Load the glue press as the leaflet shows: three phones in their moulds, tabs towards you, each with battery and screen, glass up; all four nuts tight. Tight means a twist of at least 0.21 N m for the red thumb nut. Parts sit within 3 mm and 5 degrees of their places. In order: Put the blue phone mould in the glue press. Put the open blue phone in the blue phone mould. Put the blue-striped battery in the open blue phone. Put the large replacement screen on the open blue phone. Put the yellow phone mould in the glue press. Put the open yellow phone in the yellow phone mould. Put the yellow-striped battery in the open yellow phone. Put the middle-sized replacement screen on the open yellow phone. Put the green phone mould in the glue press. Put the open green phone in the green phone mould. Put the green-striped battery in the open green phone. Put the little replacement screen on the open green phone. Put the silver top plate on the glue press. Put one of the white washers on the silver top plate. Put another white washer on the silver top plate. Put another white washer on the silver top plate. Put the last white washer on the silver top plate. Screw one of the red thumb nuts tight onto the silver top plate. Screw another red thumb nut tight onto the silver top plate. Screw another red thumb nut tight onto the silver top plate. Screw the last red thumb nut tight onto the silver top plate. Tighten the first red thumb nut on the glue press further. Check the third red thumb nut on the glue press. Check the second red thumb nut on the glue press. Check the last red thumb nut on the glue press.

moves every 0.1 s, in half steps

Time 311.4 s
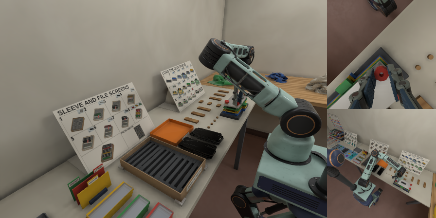C527 R603606487500600500409500458025e545527422

hold
R502504499500500500514
R502504499500500500513
R500502500499498498500
hold
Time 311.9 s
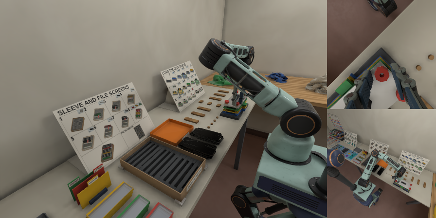C527 R603607487500600500409500458038e545527422

R500500500500492500500
R502500499500454500500e509482495
R500500500500410500500
R498500501500392500500
R500498500500390500500e533454484
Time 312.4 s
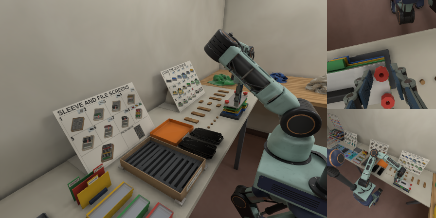C527 R603607487500600500455500411038e549520420

R500498500500390500500
R500500500500390500500
R501500502502388499500e543456484
R500498500502388499500
R499498498500392500500
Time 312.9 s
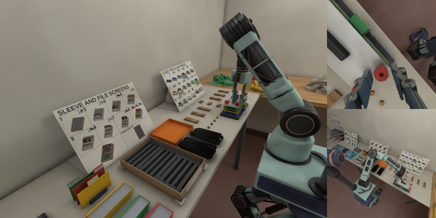C527 R603607487500600500556500417038e561508415

R500500500500390500500e548464490
R501500502502390499500
R500500500500390497500
R500498500499390498500
R498498501500388500500e545478495
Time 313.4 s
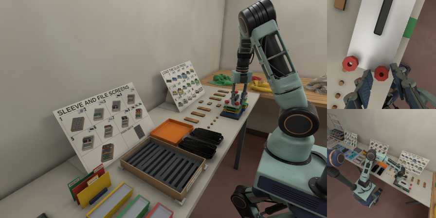C527 R603607487500600500600500508038e575499413

R500500500500388500500
R499500498500390500500
R500500500500390500500
R500500500500390500500
R500500500502390499500e526492497
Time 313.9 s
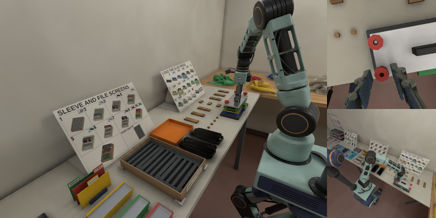C527 R603607487500600500542500591038e586494412

R500498500502390499500
R500500500500390500500
R501500502500390500500
R500500500500388500500
R499500498502388499500
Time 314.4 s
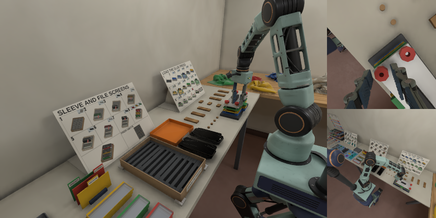C527 R603607487500600500441500581038e593493412

R500500500502390499500
R500500500500398500500
R501500502500436500500
R500500500500478500482
hold
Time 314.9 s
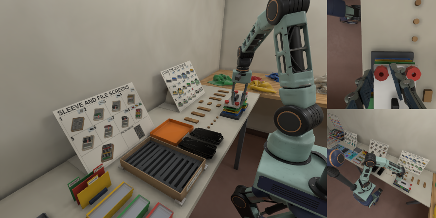C527 R603607487500600500406500534031e597492412

hold
hold
R500500500500508500500e490500500
R500500500500546500493
R500500500500588500504
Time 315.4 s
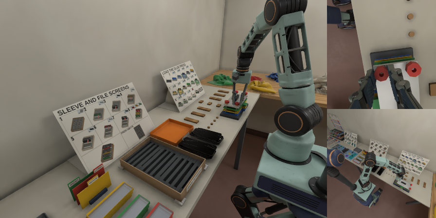C527 R603607487500600500417500555025e595492412

R500500500500606500500
R500500500500610500500
R500500500501612502500
R500500500501610502500e474506500
R500500500500610503500
